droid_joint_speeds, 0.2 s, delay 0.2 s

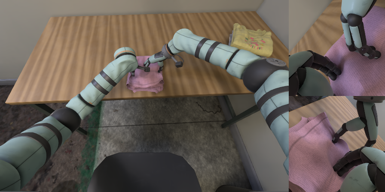R joints 75 34 -70 62 125 -61 -40, 581 -47 21, 1 3 -100, 11 99 4, 44, tips 13 11 105, 18 67 105, 4 68 105. L joints 47 13 -32 87 35 -99 76, 582 55 19, 3 0 -100, -100 -3 -3, 44, tips 13 -11 104, 18 -68 105, 4 -68 106. Torso joints 224. Base. Head 0 52. Camera 143 -1 530, 49 0 -87, 0 -100 0

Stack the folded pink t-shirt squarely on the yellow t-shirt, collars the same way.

[0.00, 0.00, 0.00, 0.00, 0.00, 0.00, 0.00, 0.45, -0.002, -0.005, 0.000, 0.000, 0.000, 0.000, 0.000, 0.000, 0.000, 0.00, 0.00, 0.00, 0.00, 0.00, 0.00, 0.00, 0.43, 0.000, 0.000, 0.000, 0.000, 0.000, 0.000, -0.006, -0.002, -0.006, 0.000, -0.038, -0.019, 0.03, 0.00, 0.00]
